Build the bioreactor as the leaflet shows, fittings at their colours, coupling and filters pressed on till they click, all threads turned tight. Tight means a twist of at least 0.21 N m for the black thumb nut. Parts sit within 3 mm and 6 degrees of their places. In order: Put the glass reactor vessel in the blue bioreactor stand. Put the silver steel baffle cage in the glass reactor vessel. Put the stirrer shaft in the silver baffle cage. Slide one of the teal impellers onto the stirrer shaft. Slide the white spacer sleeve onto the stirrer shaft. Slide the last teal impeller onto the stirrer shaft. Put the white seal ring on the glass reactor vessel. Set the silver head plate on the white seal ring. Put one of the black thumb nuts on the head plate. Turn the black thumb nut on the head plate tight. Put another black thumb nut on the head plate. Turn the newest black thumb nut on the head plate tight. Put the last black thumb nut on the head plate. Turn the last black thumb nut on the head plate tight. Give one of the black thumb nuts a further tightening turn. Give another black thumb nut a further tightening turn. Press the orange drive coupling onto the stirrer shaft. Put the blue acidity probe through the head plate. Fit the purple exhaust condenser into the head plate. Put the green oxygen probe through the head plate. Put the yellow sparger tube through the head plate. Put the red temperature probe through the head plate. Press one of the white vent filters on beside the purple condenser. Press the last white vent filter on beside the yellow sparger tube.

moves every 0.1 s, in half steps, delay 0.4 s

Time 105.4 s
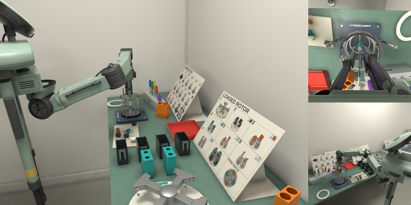C521 R462613597500600501479499598022e456565507

R517484449500492500500e496492455
R526518420497488500500e501508425
R528542396497484500500
R523552389500482500500
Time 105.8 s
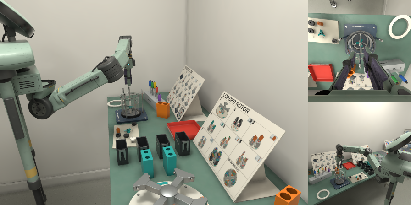C521 R462596596500600501479499598022e453558508

R515566387500482500500
R505576392500482500500
R496584400499484502500
R489590402499484502500
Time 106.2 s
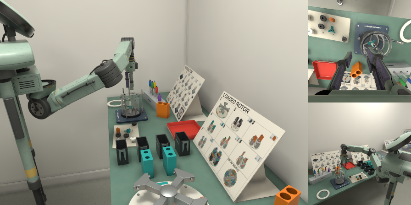C521 R467600578500600500469500595046e453559494

R482588404497484500500
R480582409497486500500
R481564429500490500500
R486544451500494500500
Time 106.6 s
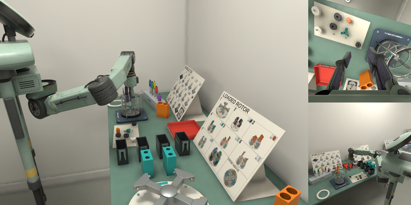C521 R467617556500600501458500591047e450570471

R491522477499496502500
R498506493
hold
hold
